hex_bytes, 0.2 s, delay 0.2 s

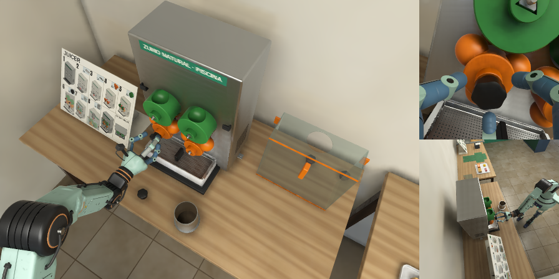R -194 893 560, 51 1 86, 85 12 -50, 58, tips 0 -37 147, 32 19 147, -32 18 147. Base. Camera 1095, 2 84 54, 100 -2 0

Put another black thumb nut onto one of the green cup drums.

7D18116AD8207456FC978800800800800800800800800800800800800
